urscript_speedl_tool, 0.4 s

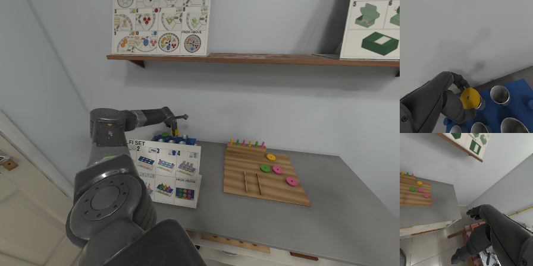R 428 76 -39, 0 100 0, 77 0 64, 96, tips 15 -12 123, 21 106 124, 4 106 125, -13 107 122, -28 104 102. L -174 522 750, -1 100 7, 9 7 -99, 48, tips 15 -14 124, 24 -77 125, 6 -77 125, -10 -43 56, -22 -42 51. Base. Head 50 35. Camera 663, 0 58 81, 100 0 0

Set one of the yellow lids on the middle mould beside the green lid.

speedl(in_tool([0.000, -0.001, 0.000, 0.00, 0.00, 0.00]), a=5) # right
rq_move(0) # right
set_thumb([0.000, 0.000, 0.000]) # right
set_index([0.000, 0.000, 0.000]) # right
set_middle([0.000, 0.000, 0.000]) # right
set_ring([0.000, 0.000, 0.000]) # right
set_little([0.000, 0.000, 0.000]) # right
speedl(in_tool([-0.001, 0.011, 0.029, 0.26, 0.01, 0.00]), a=5) # left
rq_move(169) # left
set_thumb([0.000, 0.000, 0.000]) # left
set_index([0.000, 0.000, 0.000]) # left
set_middle([0.000, 0.000, 0.000]) # left
set_ring([0.000, 0.000, 0.000]) # left
set_little([0.000, 0.000, 0.000]) # left
set_base([0.000, 0.000, 0.000])
set_head([0.00, 0.00])
